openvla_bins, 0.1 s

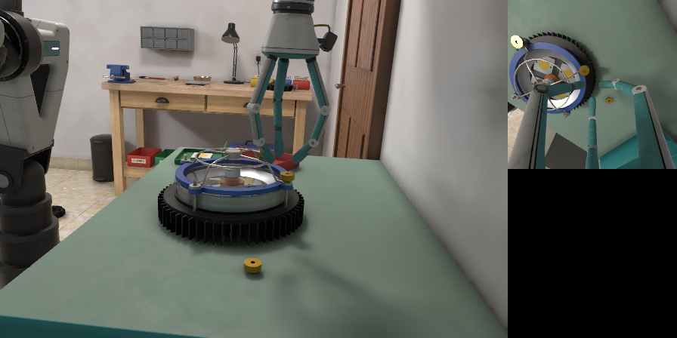R 44 -24 633, -5 96 28, 14 29 -95, 32, tips 0 -23 199, 19 11 199, -20 11 200. Base. Camera 294, 4 -96 -28

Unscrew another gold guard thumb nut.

130 125 133 127 140 130 48 128 128 128 128 128 128 128 128 128 128 128 128
